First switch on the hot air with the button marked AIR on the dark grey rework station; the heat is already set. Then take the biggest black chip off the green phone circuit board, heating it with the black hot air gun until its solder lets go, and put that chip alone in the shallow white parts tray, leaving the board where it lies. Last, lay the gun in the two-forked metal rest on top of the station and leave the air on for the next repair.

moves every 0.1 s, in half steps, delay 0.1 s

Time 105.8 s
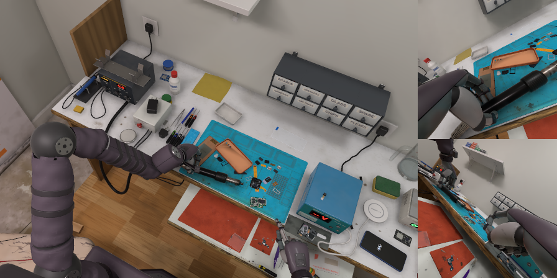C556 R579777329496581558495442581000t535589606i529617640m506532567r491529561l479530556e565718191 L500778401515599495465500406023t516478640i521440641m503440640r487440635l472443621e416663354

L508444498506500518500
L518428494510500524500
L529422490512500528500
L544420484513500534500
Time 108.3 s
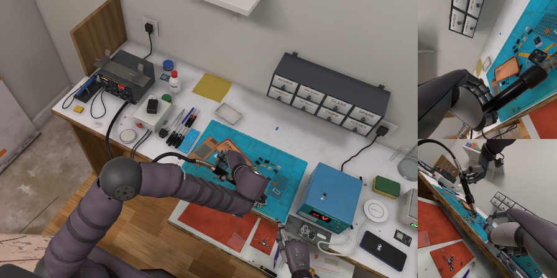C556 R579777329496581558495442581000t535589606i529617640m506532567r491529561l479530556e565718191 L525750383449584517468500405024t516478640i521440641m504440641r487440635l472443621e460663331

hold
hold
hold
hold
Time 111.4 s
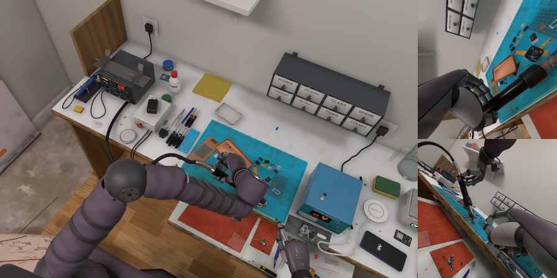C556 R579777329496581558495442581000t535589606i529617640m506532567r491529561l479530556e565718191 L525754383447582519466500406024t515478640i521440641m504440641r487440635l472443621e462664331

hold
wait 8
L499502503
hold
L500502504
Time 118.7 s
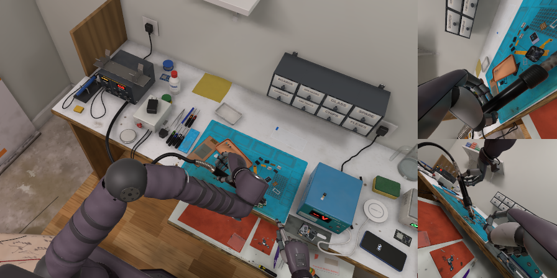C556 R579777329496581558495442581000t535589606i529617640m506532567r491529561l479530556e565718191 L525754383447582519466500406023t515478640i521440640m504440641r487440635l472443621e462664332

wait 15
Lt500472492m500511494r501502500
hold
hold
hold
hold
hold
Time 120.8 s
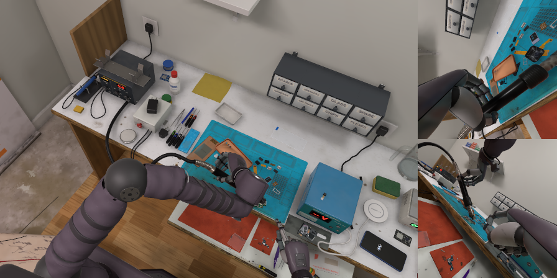C556 R579777329496581558495442581000t535589606i529617640m506532567r491529561l479530556e565718191 L525754383447582519466500406024t515479640i521440640m504440640r488440636l472443621e462664331

hold
hold
hold
hold
hold
L497502502
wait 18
Lt501471492r500503499
hold
hold
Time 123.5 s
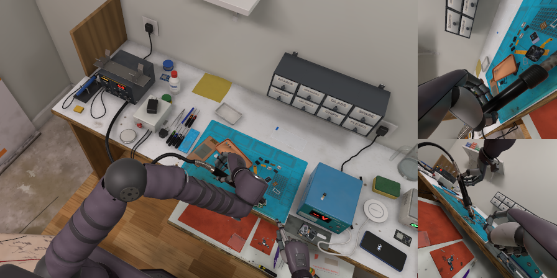C556 R579777329496581558495442581000t535589606i529617640m506532567r491529561l479530556e565718191 L524754383447582519466500406024t515479640i521440640m504440640r488440636l472443621e462664332

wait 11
L499502498
hold
hold
hold
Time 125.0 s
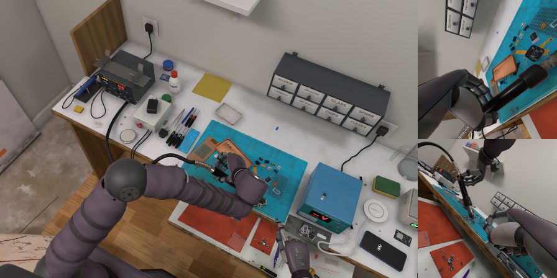C556 R579777329496581558495442581000t535589606i529617640m506532567r491529561l479530556e565718191 L524754383447582519466500406024t515479640i521441640m504441640r488441635l472443621e462664331

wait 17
Lm501510495
hold
hold
hold
hold
hold
hold
hold
hold
L499502503
L498502504
hold
hold
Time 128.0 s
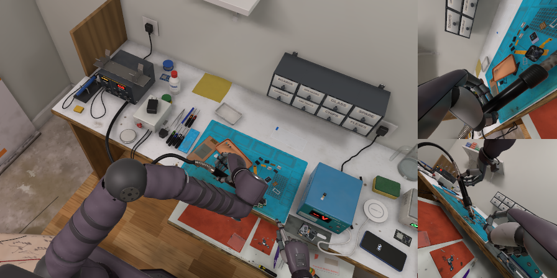C556 R579777329496581558495442581000t535589606i529617640m506532567r491529561l479530556e565718191 L525754383447582519466500406024t516479640i521441640m505440640r488441635l472443621e462664331

hold
Lm500509496r500503499
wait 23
L484500505498500497500
L468500512496500489500
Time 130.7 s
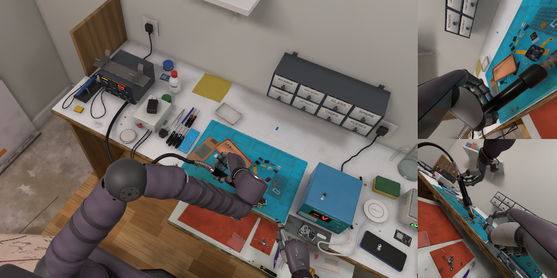C556 R579777329496581558495442581000t535589606i529617640m506532567r491529561l479530556e565718191 L524754383447582519466500406024t516479640i521441640m504440640r487441635l472443621e462664332

L443508529493502476500
L426520543491504468500e399458529
L414536559487506461500
L412548568485506458500
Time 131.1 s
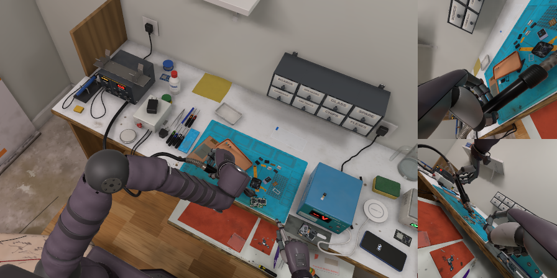C556 R579777329496581558495442581000t535589606i529617640m506532567r491529561l479530556e565718191 L516756388459589517465501406024t516479640i521441640m504440640r487441635l472443621e452659334

L414556571485508458500
L419562568485508458500
L437566551486506464500
L456570532486504469500
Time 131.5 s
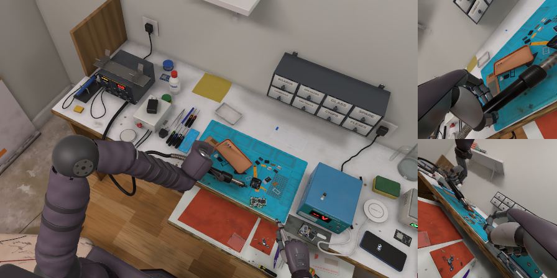C556 R579777329496581558495442581000t535589606i529617640m506532567r491529561l479530556e565718190 L503766399482598510461502408024t516479640i521440640m504441640r487441635l472443621e434656340

L478566513490502476500
L488560507492500482500
L495544503496500489500
L498532501
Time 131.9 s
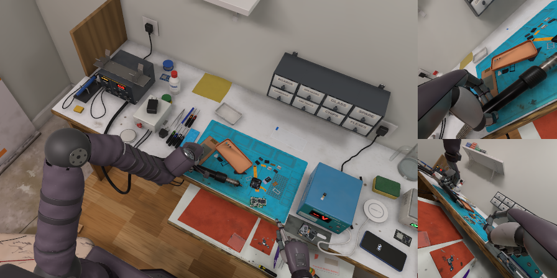C556 R579777329496581558495442581000t535589606i529617640m506532567r491529561l479530556e565718190 L500776402496600504460502408023t516479640i521440640m504441640r487441635l472443621e427659347

L498518501
L498510501499500498500t500478494i499513495m500507497r500502499
Lt500492499i500505499m500502499r500501500
Lt500501500i500499500m500499500r500499500l500499500
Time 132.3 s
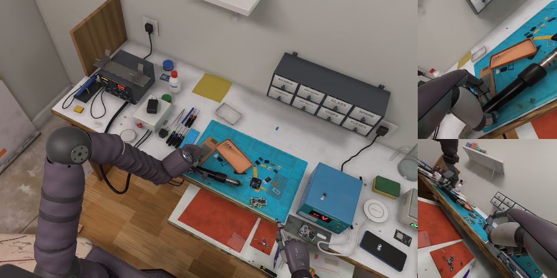C556 R579777329496581558495442581000t535589606i529617640m506532567r491529561l479530556e565718191 L500779402498600504460503408024t516479640i521440640m504440640r487441635l472443621e426661350

Lt500503500i500497500m500497500r500496500l500496500
Lt500505500i500495500m500495500r500495500l500494500
L500506500t500510500i500488500m500490500r500488500l501489500
Lt499507500i500490500m500491500l501491500
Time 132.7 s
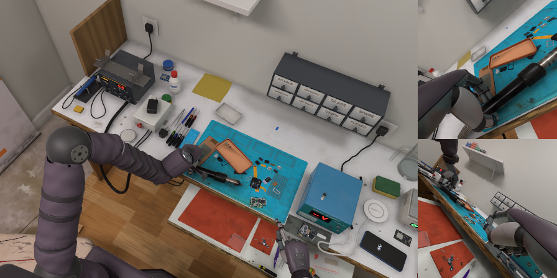C556 R579777329496581558495442581000t535589606i529617640m506532567r491529561l479530556e565718191 L500779402498600503460502408033t516483640i521436641m504436640r487437635l472438621e426661350

Lt499503500i500495500l500490500
Ll499493500
hold
Lr500500501l500498500
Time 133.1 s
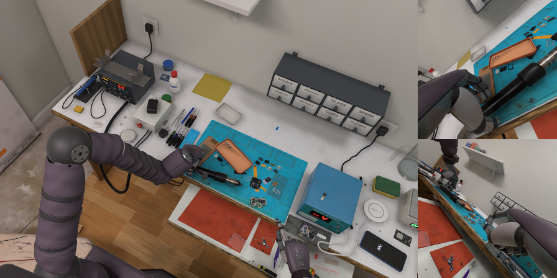C556 R579777329496581558495442581000t535589606i529617640m506532567r491529561l479530556e565718191 L500779402498600504460502408045t515488640i521429641m504428640r487428635l472427621e427661350

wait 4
L498498501
L498490501
L498468501
L501448502
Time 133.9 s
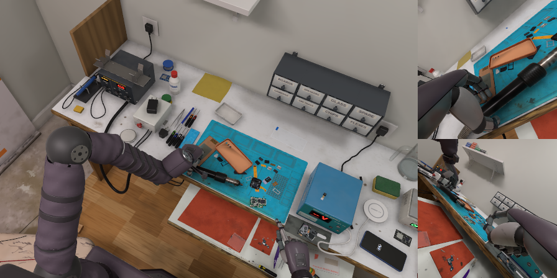C556 R579777329496581558495442581000t535589606i529617640m506532567r491529561l479530556e565718191 L500779402498600504460502408045t515488640i521429641m504428640r487428636l472426621e426660350

L501438502
L500446500
L500466500
hold
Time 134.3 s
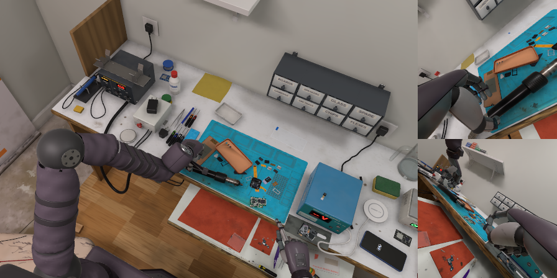C556 R579777329496581558495442581000t535589606i529617640m506532567r491529561l479530556e565718191 L500769402498600504460502408045t515488640i521429641m504428640r487428636l472426621e424656344

hold
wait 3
Li500498501m500501500
Lt500508501i499489502m500511495r501506497l500501500
Lt500521501i497476502m501527475r502524484l500516495
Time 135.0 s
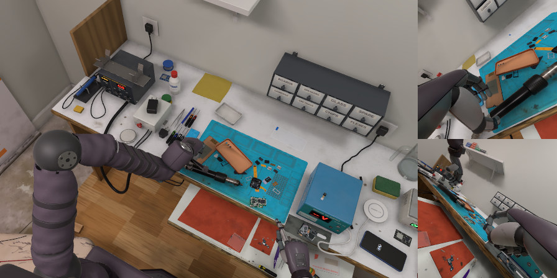C556 R579777329496581558495442581000t535589606i529617640m506532567r491529561l479530556e565718191 L500767402498600504460502408045t515488640i521428641m504429640r487428636l472426621e424655343

Lt501527499i495468499m502533453r503536460l501538476
Lt501526497i495474498m502523450r503532448l504541453
Lt500518496m502509467r502515453l503524451
Ll504505468
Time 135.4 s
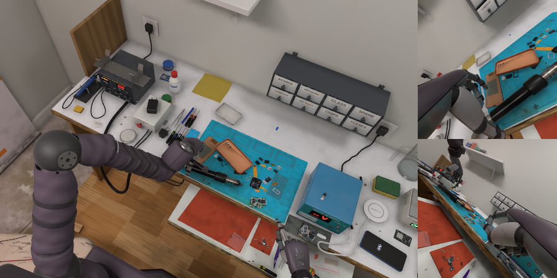C556 R579777329496581558495442581000t535589606i529617640m506532567r491529561l479530556e565718191 L500767402498600504460502408071t516516640i517396642m506463595r490465597l474463596e424655343

Lm500500495l502498489
Lr500500497l501499496
L502502499t500489502i500511499
L509502495
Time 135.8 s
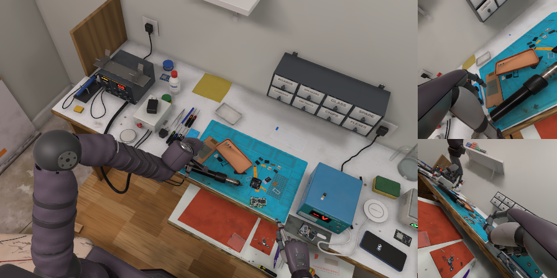C556 R579777329496581558495442581000t535589606i529617640m506532567r491529561l479530556e565718191 L500767402498600504460502408082t515525637i515391641m506465580r491468571l477468564e424655343

L522502490499496498500t500485502i500511500
L537502483499494498500t500490501i500513500
L550502475499490498500i500513499
L560502472500488500500i500512495
